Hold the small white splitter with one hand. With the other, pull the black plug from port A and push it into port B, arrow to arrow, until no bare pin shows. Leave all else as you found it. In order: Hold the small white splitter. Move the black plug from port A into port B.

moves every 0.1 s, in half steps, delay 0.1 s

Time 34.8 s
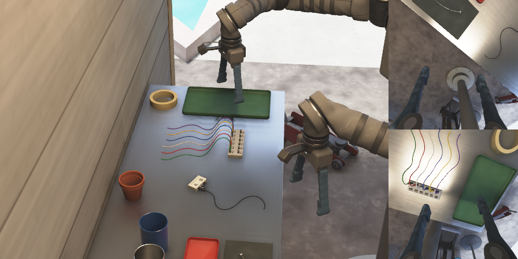C535 R523777698500600500463500593124e566724769 L569774565500600500462500593124e646726537

hold
R501498490496500504500 L489502509500504502500
R504498476493498513460 L468502521501510506500
R508496459488496523460 L443504539501518512500
R511494443483496532460 L423506553502526518500
R514492430479494536460 L410508565502532522500
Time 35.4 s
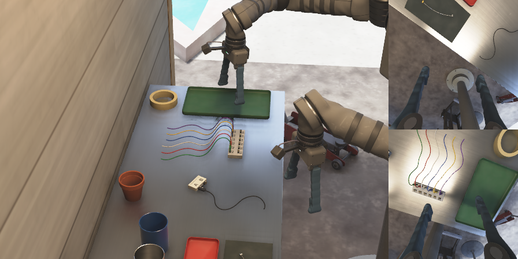C535 R524777694492600496461501592103e566725770 L563775569496600501469498595124e643727539

R513492424477494538460 L402510569502534522500
R513490422478494540460 L398510572502534524500e443544557
R515490424478494540468 L398510572502534524500e443546559
R515490424478494540500 L400512571502534524500
R515490424478494540500 L400512571500534524464
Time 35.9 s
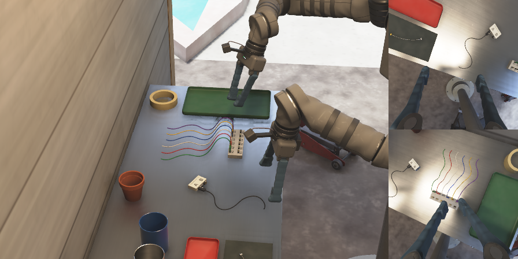C535 R526775679465592481457502590028e567730771 L543777584482598506493493599124e631734550

R515490422476494540500 L400514571500534526500
R515488422476494542500 L400518571502534526500
R515488424476494542500 L400520569502534526500
R517488424478492542500 L400524569502534526500
R517488424478492540500 L400528569500534526500
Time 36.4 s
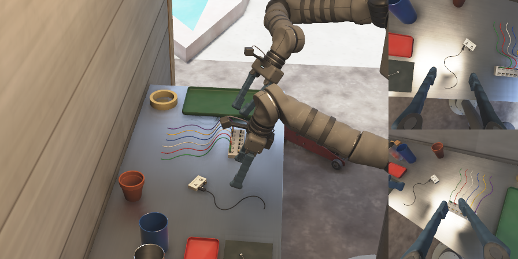C535 R529773663442574466453503588028e568738768 L523780599469594513518492598088e621741564

R517486424478492540500 L402532569500534526500
R517486424476494540500 L406542567500534526500
R517486424476494542500 L410548565502534526500
R517486424478494542500 L419554558502532524500
R517486424478494542500 L430558549502528522500
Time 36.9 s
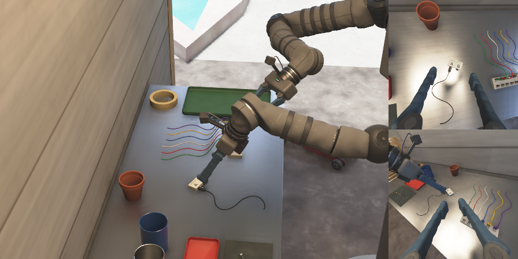C535 R532770647426548454448502586028e568750760 L504788613459588524543495590088e612744580

R516488434479494538500e510548459 L447552537500522518500
R513490449483496530500 L464542523499516514500
R511492467488496519500 L479528514499510510500
hold
hold
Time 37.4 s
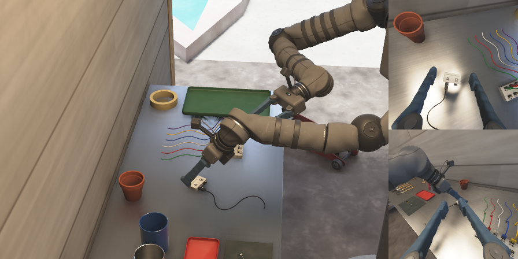C535 R535768636419526447445500584028e570760751 L495797619454583531555500583088e608744593

R500500498500500502500
hold
hold
hold
L494510503
L492520505
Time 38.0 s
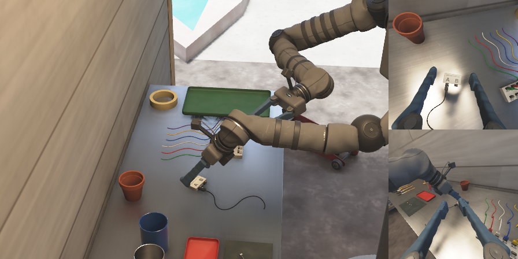C535 R535768635419524447445500584028e570760751 L495798619454583531556500583088e608744593

L491530507
L495534507500500500482
L496532502
L498526502
L500518500
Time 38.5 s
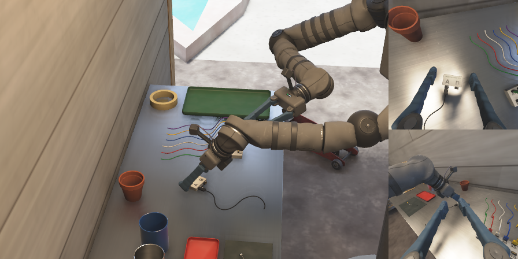C535 R535768635419524447445500584028e570760751 L493803620454583531556500583087e607743597

hold
hold
L500502500
L500502500500498500470
hold
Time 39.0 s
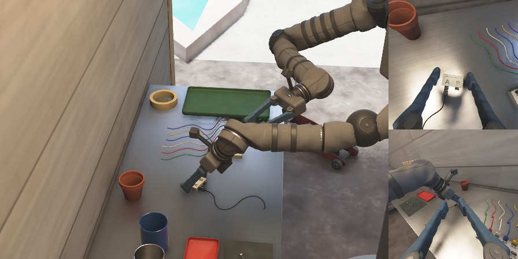C535 R535768635419524447445500584028e570760751 L493805620454583531556500583070e607744598

hold
hold
L500500500
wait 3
L500492500500496500500
L500482498500488498500
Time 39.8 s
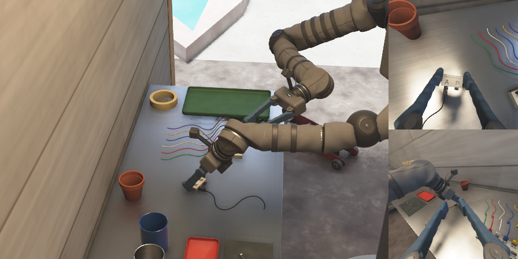C535 R535768635419524447445500584028e570760751 L493805620454583531555500584054e607744598

L502466496499476494500
L503450494499466490500
L507442491499460488500
L511438487499458488500
L514438483499456486500
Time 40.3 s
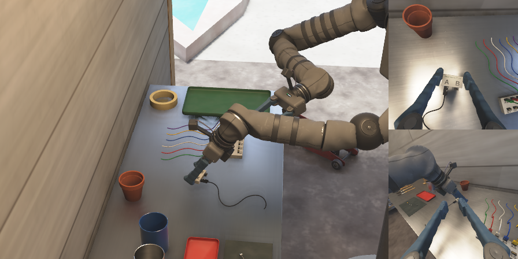C535 R535768635419524447445500584028e570760751 L494797619453586521537498593054e608744595

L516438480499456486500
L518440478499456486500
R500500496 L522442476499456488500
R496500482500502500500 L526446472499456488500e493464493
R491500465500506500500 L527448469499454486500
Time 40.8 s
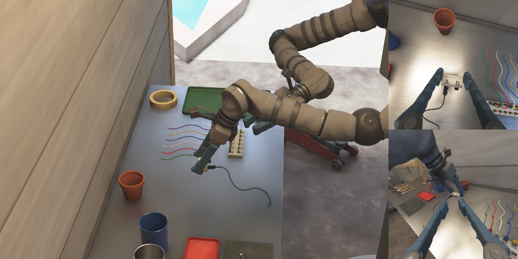C535 R535768635419524447445500584028e570760751 L498785615456590506506497600054e607739593

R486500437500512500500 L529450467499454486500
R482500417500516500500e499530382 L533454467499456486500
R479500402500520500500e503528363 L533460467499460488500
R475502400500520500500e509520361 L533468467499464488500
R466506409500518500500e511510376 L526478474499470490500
